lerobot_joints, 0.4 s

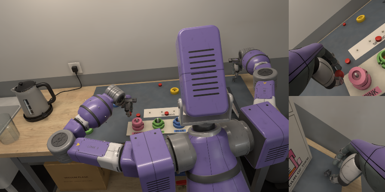R joints 120 44 -102 32 94 -49 10, 691 -502 67, 0 0 -100, 94 -34 0, 24, tips 15 27 124, 24 66 126, 6 66 125, -10 40 66. L joints 119 68 -83 121 73 -67 38, 503 213 123, 0 1 -100, -95 31 0, 17, tips 15 -31 124, 23 -62 125, 6 -63 125, -10 -42 56. Torso joints 412. Base. Camera -369 233 855, 80 -10 -59, -22 -97 -12
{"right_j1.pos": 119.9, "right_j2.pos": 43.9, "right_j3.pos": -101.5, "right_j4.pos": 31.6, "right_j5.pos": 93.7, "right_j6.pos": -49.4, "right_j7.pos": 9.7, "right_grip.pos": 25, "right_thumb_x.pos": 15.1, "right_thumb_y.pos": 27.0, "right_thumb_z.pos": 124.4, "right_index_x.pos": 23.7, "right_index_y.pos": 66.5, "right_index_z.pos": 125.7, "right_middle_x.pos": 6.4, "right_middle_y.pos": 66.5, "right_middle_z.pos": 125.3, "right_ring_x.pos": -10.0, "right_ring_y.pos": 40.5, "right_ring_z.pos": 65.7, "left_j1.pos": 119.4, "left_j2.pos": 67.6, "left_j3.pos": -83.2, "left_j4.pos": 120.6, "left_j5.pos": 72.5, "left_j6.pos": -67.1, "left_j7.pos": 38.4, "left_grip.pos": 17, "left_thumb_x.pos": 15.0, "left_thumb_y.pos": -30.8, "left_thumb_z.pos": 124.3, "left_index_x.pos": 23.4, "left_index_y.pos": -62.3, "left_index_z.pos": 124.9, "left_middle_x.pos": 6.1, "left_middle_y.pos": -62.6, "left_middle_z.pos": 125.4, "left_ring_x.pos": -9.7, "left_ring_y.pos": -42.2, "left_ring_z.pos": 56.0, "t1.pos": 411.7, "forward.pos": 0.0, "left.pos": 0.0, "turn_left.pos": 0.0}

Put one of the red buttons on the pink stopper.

{"right_j1.pos": 120.1, "right_j2.pos": 43.9, "right_j3.pos": -101.9, "right_j4.pos": 31.9, "right_j5.pos": 93.2, "right_j6.pos": -49.4, "right_j7.pos": 10.1, "right_grip.pos": 26, "right_thumb_x.pos": 15.1, "right_thumb_y.pos": 26.6, "right_thumb_z.pos": 124.4, "right_index_x.pos": 23.7, "right_index_y.pos": 66.5, "right_index_z.pos": 125.6, "right_middle_x.pos": 6.4, "right_middle_y.pos": 66.8, "right_middle_z.pos": 125.2, "right_ring_x.pos": -10.0, "right_ring_y.pos": 40.4, "right_ring_z.pos": 65.1, "left_j1.pos": 118.1, "left_j2.pos": 65.8, "left_j3.pos": -83.4, "left_j4.pos": 124.4, "left_j5.pos": 69.3, "left_j6.pos": -68.1, "left_j7.pos": 44.2, "left_grip.pos": 2, "left_thumb_x.pos": 15.6, "left_thumb_y.pos": -43.0, "left_thumb_z.pos": 121.0, "left_index_x.pos": 22.5, "left_index_y.pos": -57.0, "left_index_z.pos": 123.2, "left_middle_x.pos": 6.0, "left_middle_y.pos": -56.1, "left_middle_z.pos": 123.1, "left_ring_x.pos": -9.7, "left_ring_y.pos": -42.2, "left_ring_z.pos": 56.0, "t1.pos": 411.6, "forward.pos": 0.1, "left.pos": -0.1, "turn_left.pos": 0.0}
